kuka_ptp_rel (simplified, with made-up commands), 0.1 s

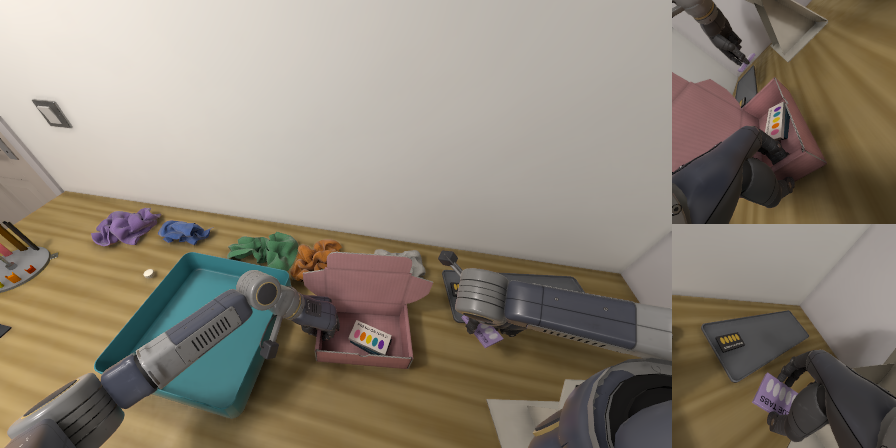R joints 78 81 -118 122 39 -96 132, 336 -385 123, 0 0 -100, 19 -98 0, 43, tips 15 17 124, 24 75 125, 7 75 125, -10 42 56, -22 41 51. L joints 27 46 -85 80 73 -59 -57, 422 -36 33, 10 -2 -100, 16 99 -1, 5, tips 13 -34 124, 23 -53 125, 7 -55 125, -10 -43 56, -22 -42 51. Torso joints 632. Base. Head -10 43. Camera 114 -16 698, 71 -13 -69, -18 -98 0

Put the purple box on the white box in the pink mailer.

R: PTP_REL {A1 -2.73, A2 -1.01, A3 -0.67, A4 1.61, A5 -1.14, A6 -1.33, A7 0.49}
R: GRIP(28.2)
L: GRIP(0.0)
